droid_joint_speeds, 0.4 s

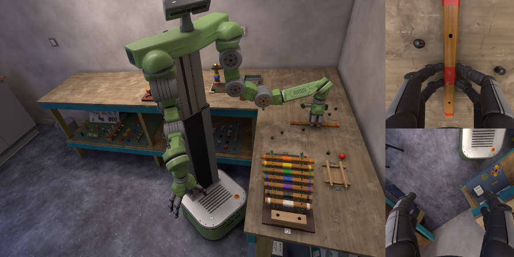R joints 28 -36 91 63 105 165 -13, 387 -360 145, 0 0 -100, 0 100 0, 126, tips 18 -74 147, 18 74 147, -18 74 147, -18 -74 147. L joints 48 5 42 56 133 130 31, 398 543 14, 0 0 -100, -58 81 0, 19, tips 19 18 146, 18 -18 146, -18 -17 146, -18 18 146. Torso joints 741. Base. Camera 906 -571 955, -68 39 -62, 60 79 -15

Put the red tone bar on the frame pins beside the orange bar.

[0.00, 0.00, 0.00, 0.00, 0.00, 0.00, 0.00, 0.00, 0.000, 0.000, 0.000, 0.000, 0.000, 0.000, 0.000, 0.000, 0.000, 0.000, 0.000, 0.000, -0.13, -0.28, 0.37, 0.14, -0.29, 0.42, -0.15, 0.97, 0.000, -0.008, -0.004, 0.000, 0.011, -0.005, 0.000, 0.011, -0.005, 0.000, -0.011, -0.005, 0.000, 0.000, 0.000, 0.000]
